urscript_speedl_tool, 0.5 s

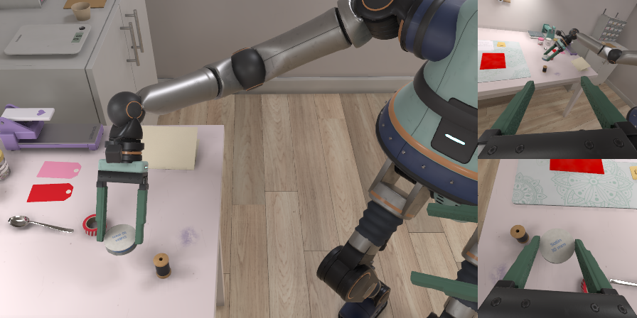R -227 692 531, -7 74 -67, -100 -1 9, 59. L 222 470 344, -83 31 47, 38 -32 87, 80. Camera 760, -1 69 73, 100 2 0

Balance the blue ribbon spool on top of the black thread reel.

speedl(in_tool([0.028, 0.000, -0.029, 0.00, 0.00, 0.00]), a=5) # right
rq_move(79) # right
speedl(in_tool([0.000, 0.000, 0.000, 0.00, 0.00, 0.00]), a=5) # left
rq_move(0) # left
